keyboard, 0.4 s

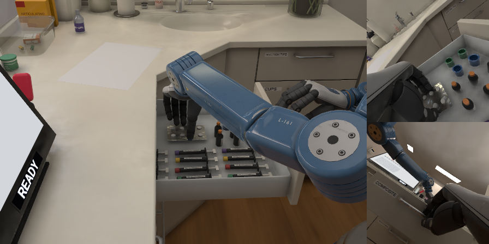R 311 565 871, -80 58 -17, -56 -82 -12, 0, tips 22 57 177, 31 78 179, 5 76 177, -18 76 173, -39 76 155. L 25 607 908, 0 100 0, 7 0 -100, 56, tips 20 -24 177, 30 -99 178, 5 -104 178, -18 -95 173, -39 -98 155. Camera 636, 1 55 84, 100 -1 0

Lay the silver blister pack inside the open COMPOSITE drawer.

L> a1 f8 x15
